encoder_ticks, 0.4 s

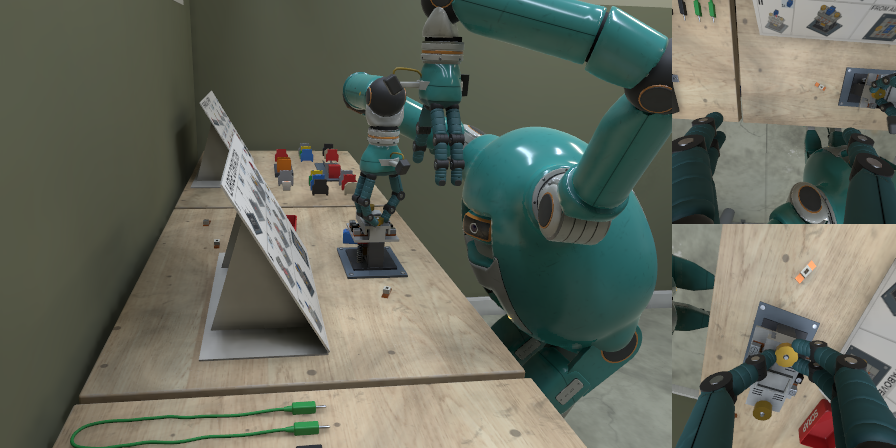R joints 143 32 -77 92 115 -92 70, 399 90 119, 0 -1 -100, 92 38 0, 15, tips 0 -16 145, 12 16 147, -12 16 146. L joints 35 140 22 96 -38 104 -59, 374 315 275, 0 0 -100, 0 -100 0, 126, tips 0 75 145, 12 -74 147, -12 -74 147. Torso joints 346. Base. Camera 639 1083 443, -15 -94 -32, -99 14 3
3679,2409,1169,3098,3355,1001,2847,15,0,-16,145,12,16,147,-12,16,146,2450,3641,2300,3144,1618,3229,1378,126,0,75,145,12,-74,147,-12,-74,147,346,0,0,2048

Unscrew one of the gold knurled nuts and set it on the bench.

3626,2394,1236,3094,3308,950,2279,0,0,2,137,12,2,142,-12,3,141,2449,3639,2299,3147,1617,3228,1379,126,0,75,145,12,-74,147,-12,-74,147,347,0,0,2048
